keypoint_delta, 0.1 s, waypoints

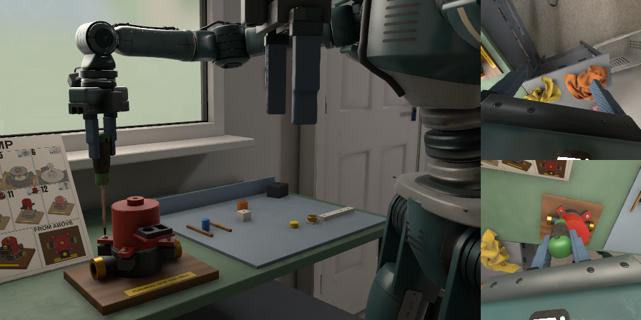R -265 137 900, 0 100 0, 47 0 88, 31. L 47 28 467, 0 100 0, 13 0 -99, 110. Base. Camera 393, 0 17 99, 100 0 0

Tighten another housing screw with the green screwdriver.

R501506502527500504475500498 L500500500 B500500500
